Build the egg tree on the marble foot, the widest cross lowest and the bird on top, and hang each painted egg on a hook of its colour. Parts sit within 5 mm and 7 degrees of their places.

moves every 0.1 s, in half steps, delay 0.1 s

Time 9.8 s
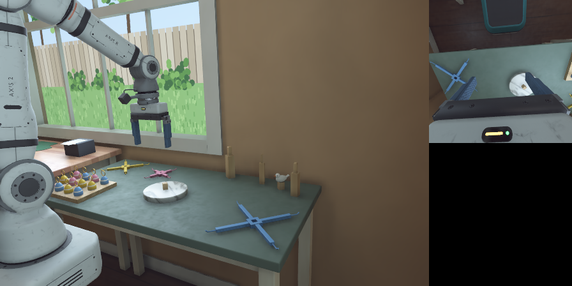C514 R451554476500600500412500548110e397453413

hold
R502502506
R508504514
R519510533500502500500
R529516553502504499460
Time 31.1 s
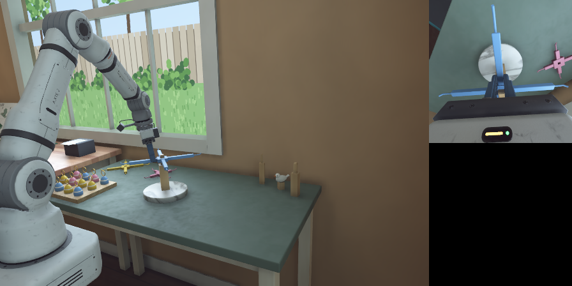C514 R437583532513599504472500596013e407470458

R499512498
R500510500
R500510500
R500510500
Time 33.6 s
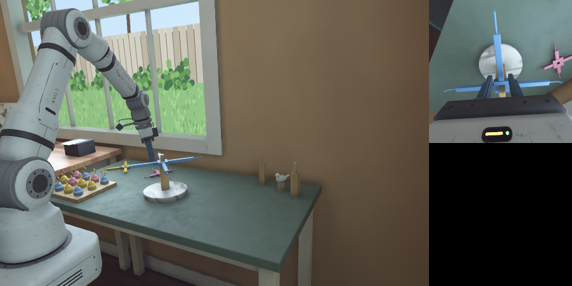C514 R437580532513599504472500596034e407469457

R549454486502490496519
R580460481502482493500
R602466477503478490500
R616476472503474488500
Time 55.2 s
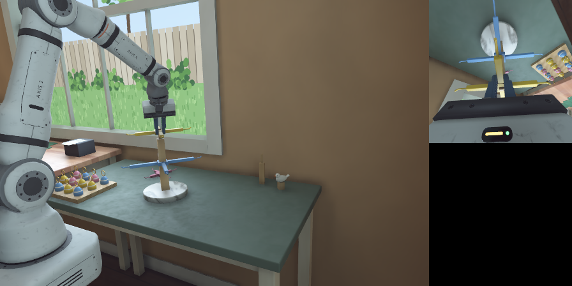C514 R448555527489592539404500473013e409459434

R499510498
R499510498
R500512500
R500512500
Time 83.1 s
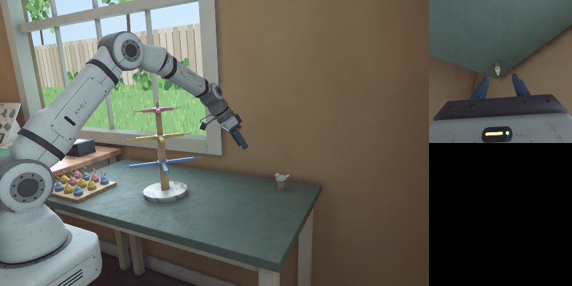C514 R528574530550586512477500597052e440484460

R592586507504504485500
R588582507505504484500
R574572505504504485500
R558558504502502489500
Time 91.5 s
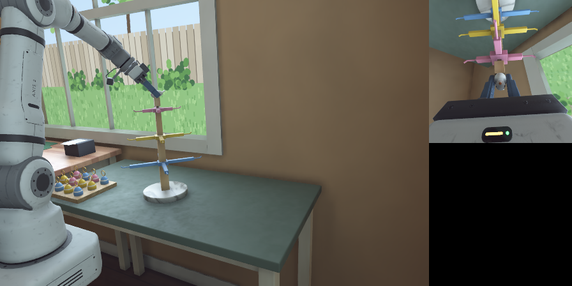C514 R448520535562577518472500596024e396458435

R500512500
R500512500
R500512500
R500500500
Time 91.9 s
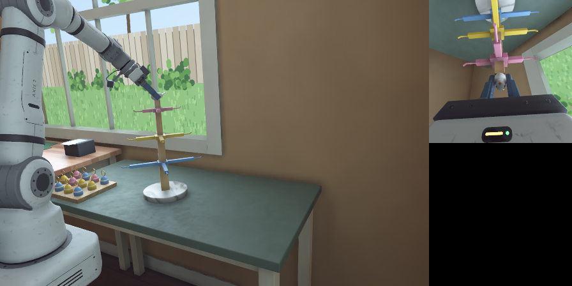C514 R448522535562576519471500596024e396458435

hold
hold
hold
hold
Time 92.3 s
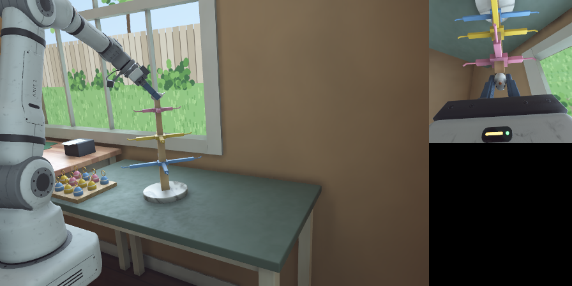C514 R448522535562577518471500596024e396458435

hold
R502500499500500500528
hold
hold
hold
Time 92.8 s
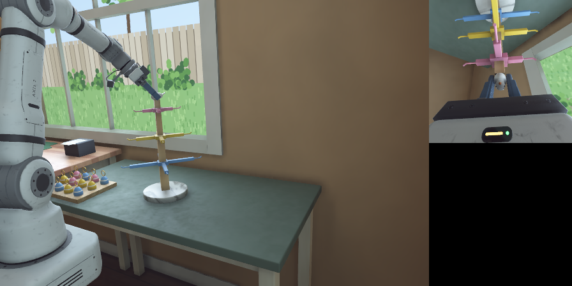C514 R448522535561577518471500596031e396458435

hold
hold
hold
hold
R492490499
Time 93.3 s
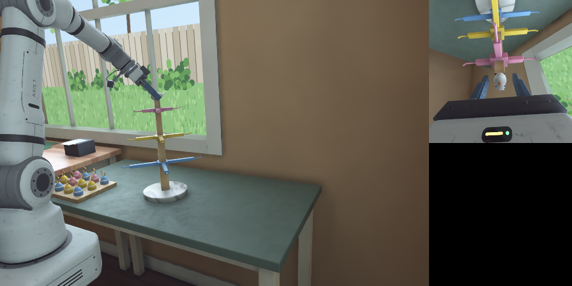C514 R448522535562577518471500596052e396458435

R484480495
R475474493
R468474494498498501500
R450486497498496504500
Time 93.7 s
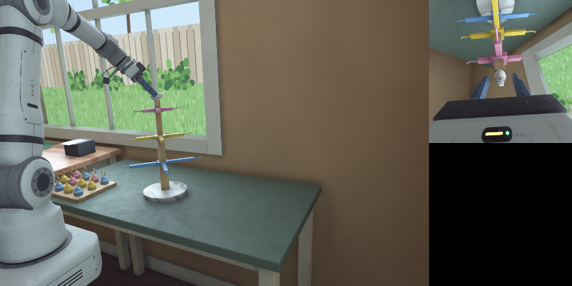C514 R444518534561577519471500596052e395457433

R433502500498492507500
R409526505497486510500
R393546510494480512500
R389562515494476512500
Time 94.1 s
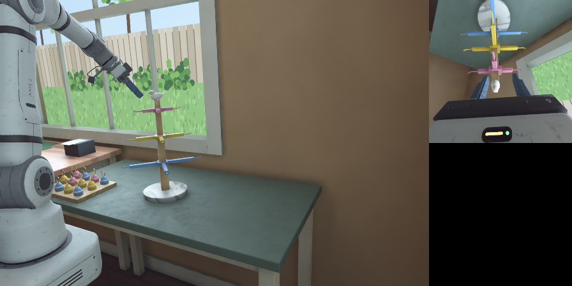C514 R428521534556580521464500593052e393456431

R397576522495474514500
R413592530495472514500
R426604535494472512500
R431610534493474510500
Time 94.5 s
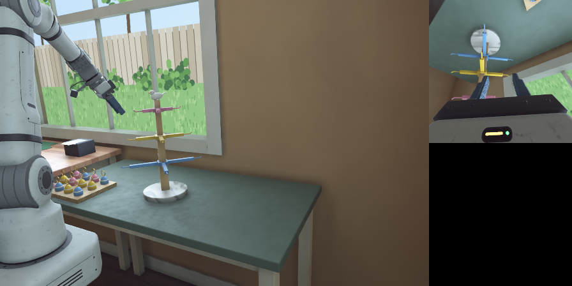C514 R408537539544585527447500585052e389457434

R429610532492474513500
R428608531492474513500
R430608530493474510500
R430608530495474506500
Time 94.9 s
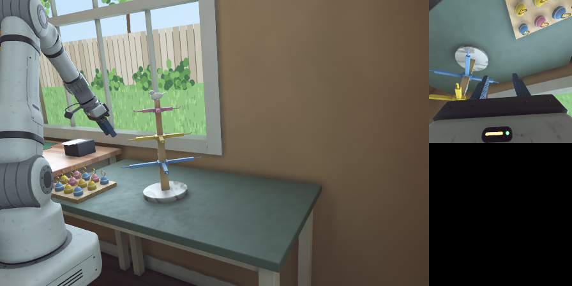C514 R393560546532590529432501574052e386462446

R433608530496474505500
R437606529496472505500
R443600530496474505500
R451584524498478504500
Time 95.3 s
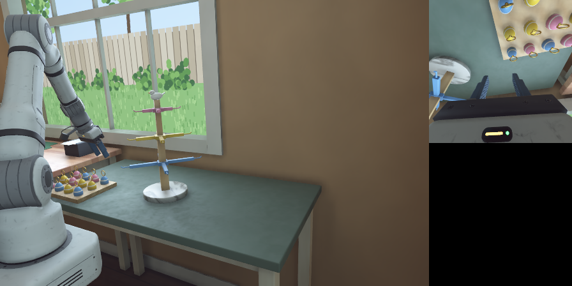C514 R379583552524592531419501559052e380470460

R461566519498482501500
R475544513498488501500
R484528509500492503500
R492512503501496502500
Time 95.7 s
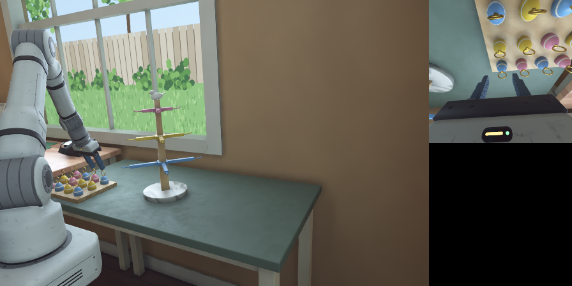C514 R372595555519593532413501550052e376478470

hold
hold
hold
hold
R502508503
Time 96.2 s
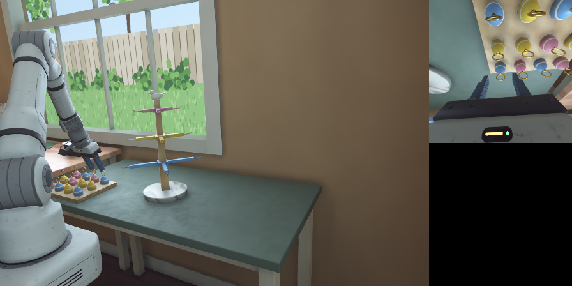C514 R371596556518593533413500549052e376479470

R505520506
R509538516
R513552520
R513556520
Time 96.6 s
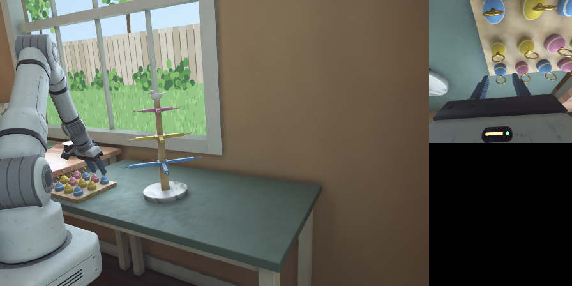C514 R373602558518593533413500549052e376481473

R510552517
R508538514
R506524508
R502510503
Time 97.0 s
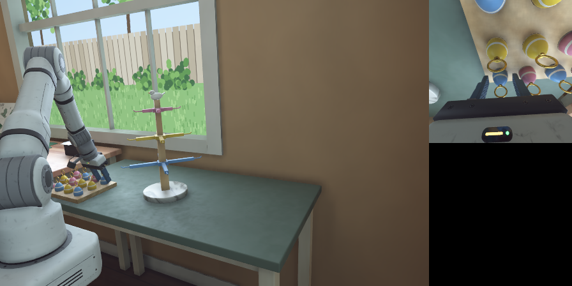C514 R375611561519593532413500549052e376488480

hold
R500500500
R500500500500500500478
hold
hold
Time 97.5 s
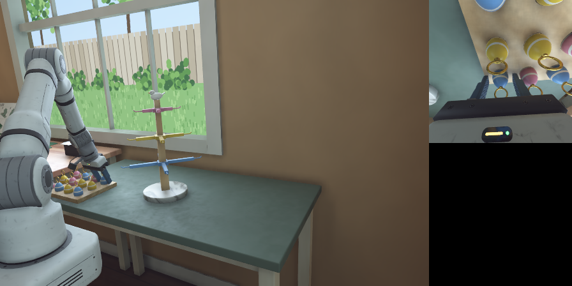C514 R375612562518593533413500549051e376489481

hold
hold
hold
R500498500500500500494
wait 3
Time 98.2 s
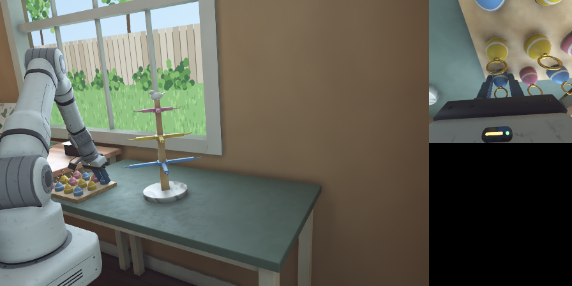C514 R375612562518593532413500549034e376489481

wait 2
R500490500
R502478499
R501464494500504500500
R503456488500508500500
R512450469500516500500
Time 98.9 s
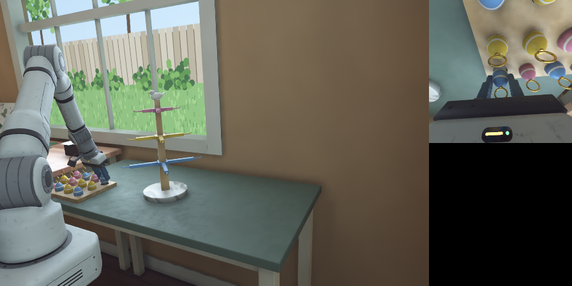C514 R375608561519593532413500550034e376487479

R521446447498528501500
R528444424498540501500
R535448407498550501500
R545460397498554501500
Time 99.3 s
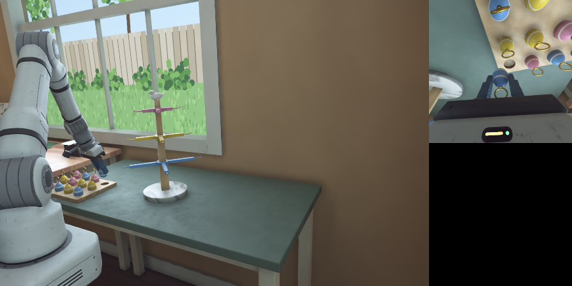C514 R379597551524593528424500565034e378478470

R553472396497554500500
R559486409499550498500
R565494422499544498500
R563502441499536498500
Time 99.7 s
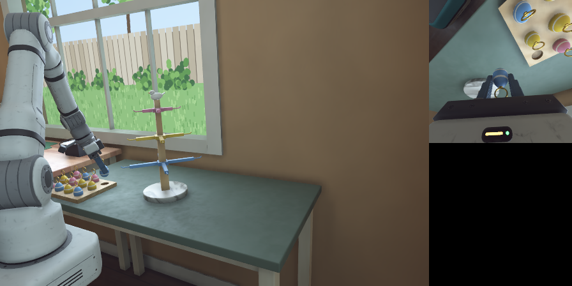C514 R390591531532593518453499588034e382469458

R555506460499526498500
R539506479499516498500
R525506494
R513504498
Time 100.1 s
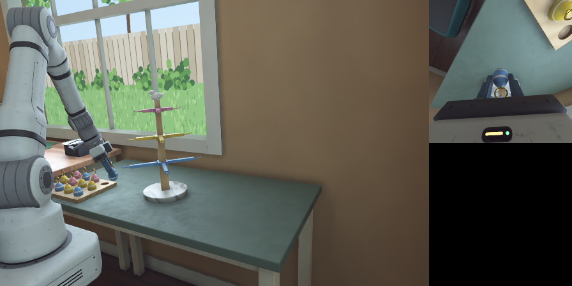C514 R401592522535593511472500596034e386467456

hold
R500498500
R500500500500502500500
R500500500
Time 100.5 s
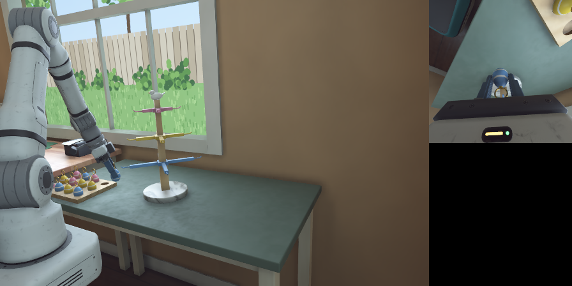C514 R403592522536593510472500596034e387467456

hold
hold
R508502504
R519506509502498499500
R527508513
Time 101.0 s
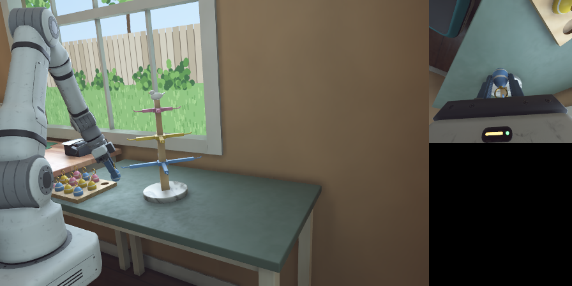C514 R403592522536593510473500596034e387467457

R528510511
R530512510
R529516509
R524516505
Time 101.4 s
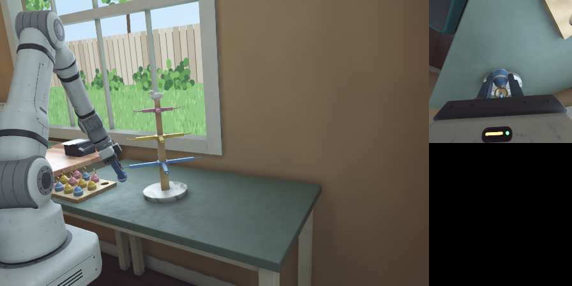C514 R409595525536593511472500596034e390469459

R520514503500500500518
R511508502
hold
hold
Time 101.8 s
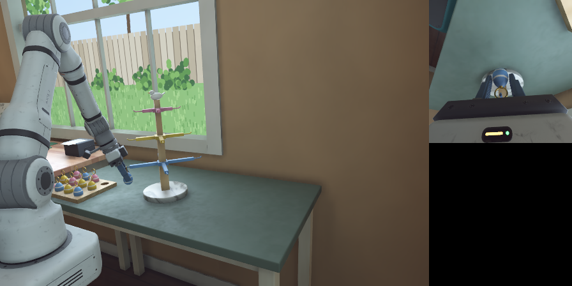C514 R413598526536593511472500596042e392470462

hold
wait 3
R494488499
R490472497
R482454496
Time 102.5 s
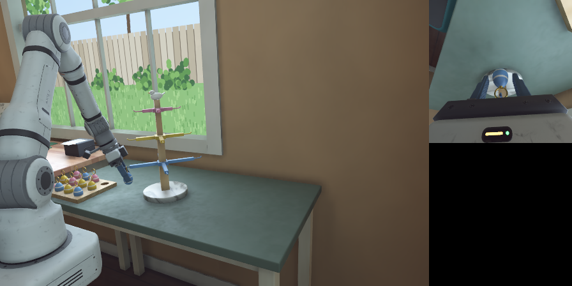C514 R413597526536593511472500596052e391470461

R475446493499500498500
R462450496499496498500
R448460496500492500500
R418476501500486500500
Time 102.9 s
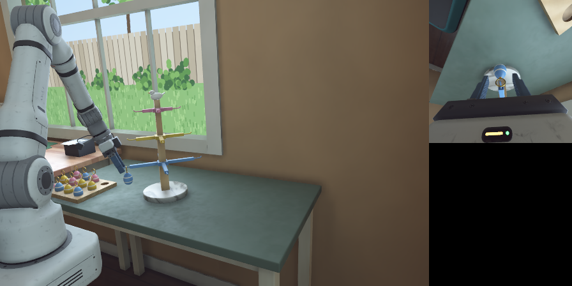C514 R408587524536593511471500596052e389466454

R391490504500480500500
R374510508498474501500
R372528512498470501500
R375540516498470501500
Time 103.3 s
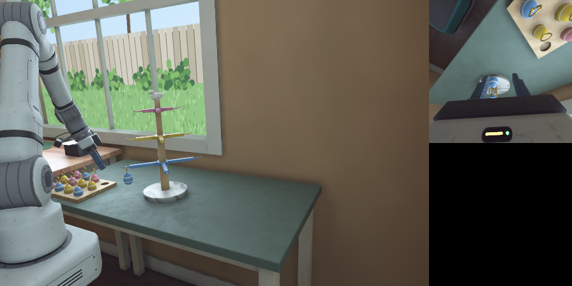C514 R387584525535593516459500591052e381465451

R379544515501470502500
R398540513501474502500
R418534511501478502500
R444524509500486500500
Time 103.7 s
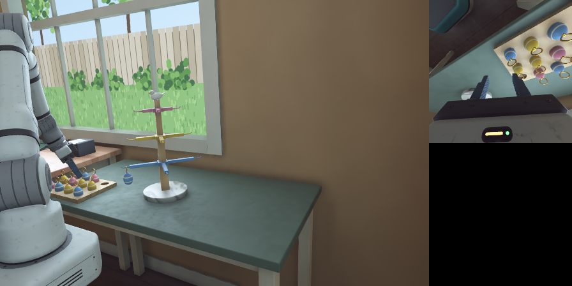C514 R362592527531593522441500581052e369470456

R466514505500492500500
R485506504
R496502501500498503500
hold
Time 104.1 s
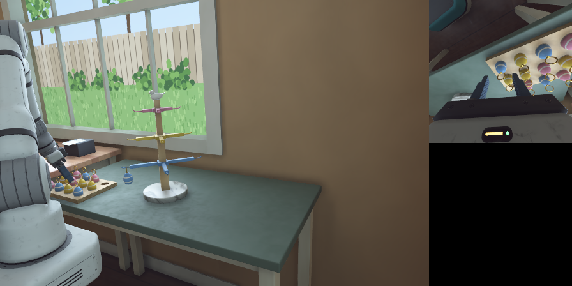C514 R354596528529592524435501576052e364473459

hold
hold
R504508502
R508520507
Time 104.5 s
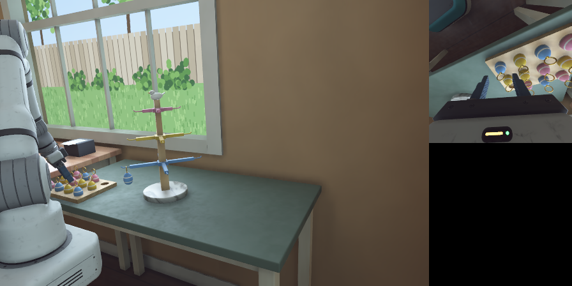C514 R354596528528593524435500576052e365473459

R511540512
R515554514502502499500
R518558514
R517552513500500500500
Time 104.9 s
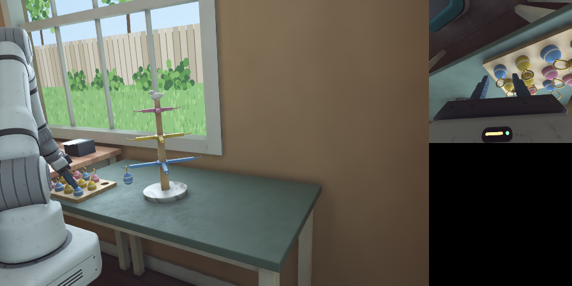C514 R356605531529593524435500576052e364477464

R513538510
R508524507
R502510503
hold
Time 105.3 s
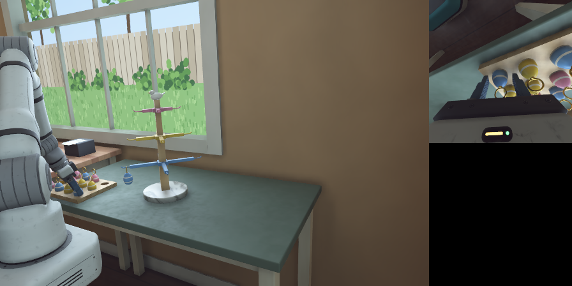C514 R359612533529593524435500576052e363482470

hold
R502500499500500500478
hold
R500500500
hold
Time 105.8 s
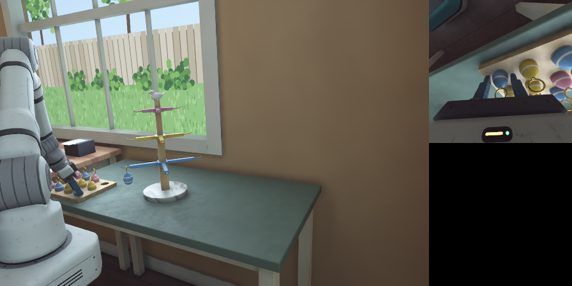C514 R359613533529593524435500576040e363482470

hold
hold
R500498500500500500495
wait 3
R500488500
R502478499
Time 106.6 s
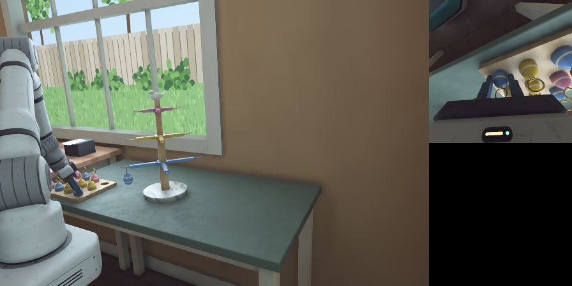C514 R359612533529593524435500576034e363482470

R503470498
R510468493500496503500
R523462481496492505500
R541458467493486508500
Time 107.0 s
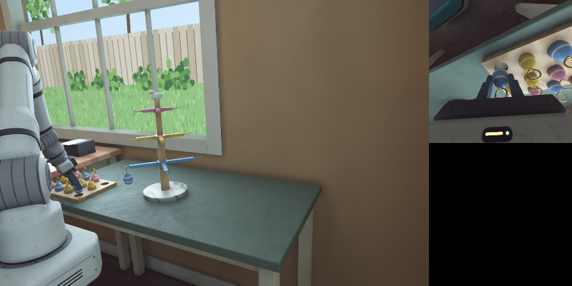C514 R360606532527593524434500575034e365478467

R563450454490478510500
R577446443488474511500
R584446438488472511500
R582450439487470510500
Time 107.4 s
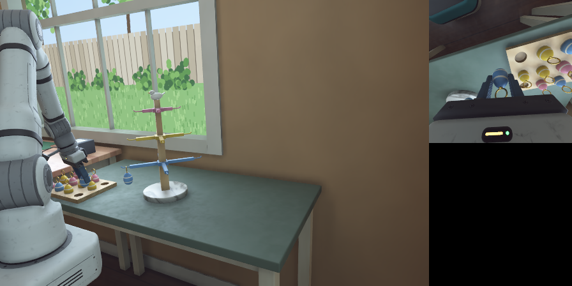C514 R374596522517596521423499563034e377468456

R584452443484468509500
R589452442483468507500
R594454443485464506500
R600456441485460504500
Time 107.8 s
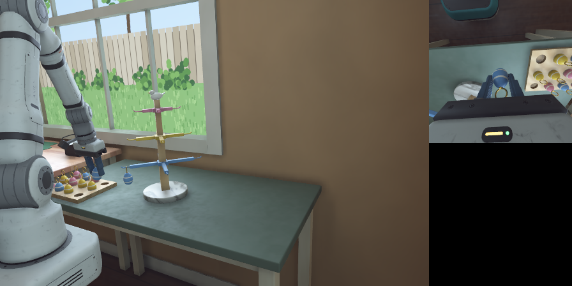C514 R392586510506599514410499544034e389460441

R608458445487456502500
R613462451487454502500
R619466459490452500500
R622472467493448498500
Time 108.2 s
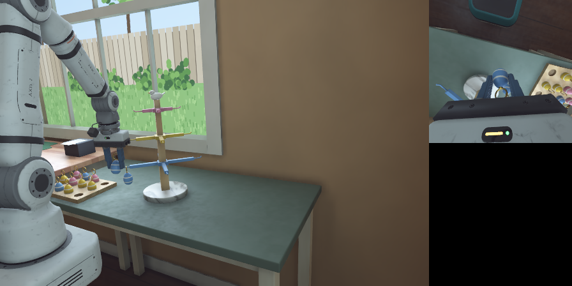C514 R415577499500600506401499514034e397456430

R626474472496448498500
R628478478498448497500
R629480486500448497500
R628482495502448499500
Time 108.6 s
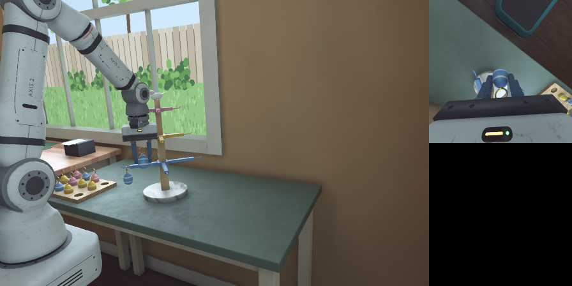C514 R440572494498600505403499477034e403456428

R622492514506448501500
R615502534510446503500
R604516557511442504500
R594528577512440509500
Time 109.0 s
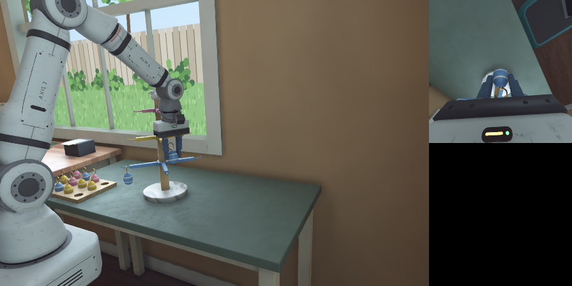C514 R465571498494599508418500442034e415460434

R581538592511440512500
R571544599512442513500
R558546602512446513500
R551548602511448514500
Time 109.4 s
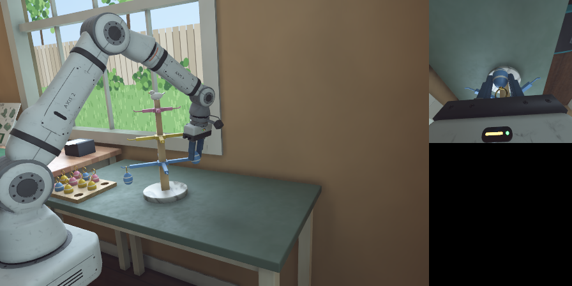C514 R481578517480597511450499414034e434474450

R541548596508452514500
R533546588505458514500
R522540576504466512500
R512534563503472510500
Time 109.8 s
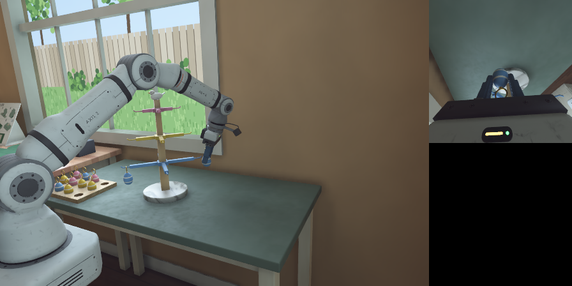C514 R489587537467594506481500402034e448498467

R501524542502480506500
R495516524502490503500
R494506509501496502500
hold
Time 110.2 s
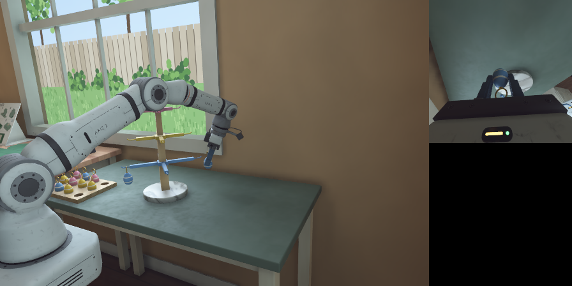C514 R489592545463593503493500400034e452514475

hold
hold
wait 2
R490502503
R479504505
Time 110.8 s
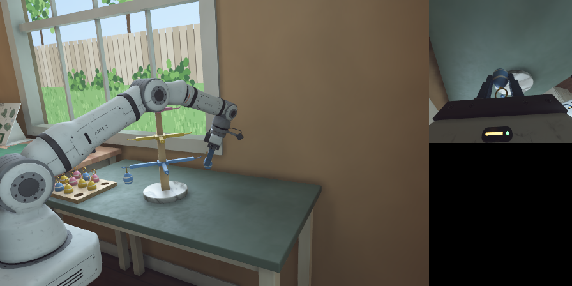C514 R489592545462593503493500400034e452515475

R472508506
R471510501
R470512497
R471514494
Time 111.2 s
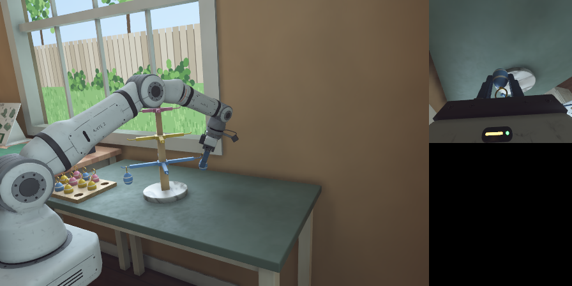C514 R483594545462593503493500400034e449512476

R475514493
R481512494500500500518
R489508496
hold
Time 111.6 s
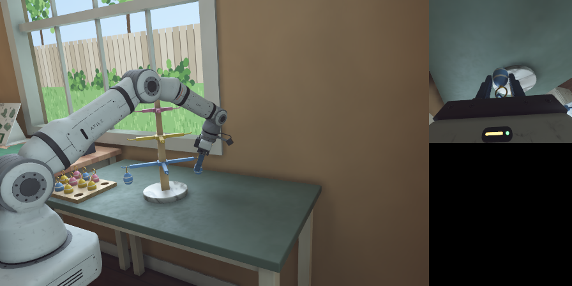C514 R478597544462593503493500400042e447508475

hold
hold
hold
R504488499
